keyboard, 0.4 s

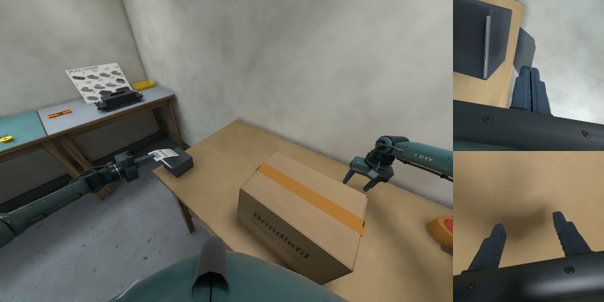R 536 516 382, 0 100 0, -85 0 52, 62. L -326 451 476, 64 15 75, 10 -99 12, 0. Base. Head -4 41. Camera 599, 0 66 75, 100 0 0

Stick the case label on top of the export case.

L> r3 s1
